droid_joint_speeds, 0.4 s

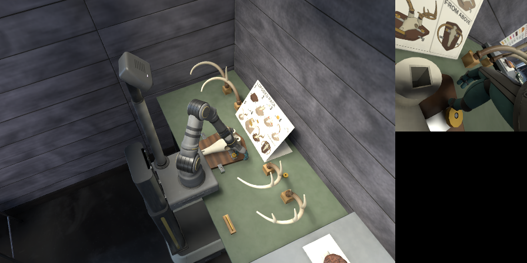R joints -46 34 -19 129 -62 30 143, 394 61 41, 0 0 -100, 57 -82 0, 37, tips 15 17 104, 20 66 105, 6 67 106. Torso joints 590. Base. Camera -72 -711 1460, 17 59 -79, 92 -39 -9

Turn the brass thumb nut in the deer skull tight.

[-0.03, -0.03, -0.05, 0.08, -0.08, -0.04, 0.07, 0.47, -0.003, -0.010, -0.002, 0.000, 0.000, 0.000, 0.000, 0.000, 0.000, 0.000, 0.000, 0.000, 0.000]
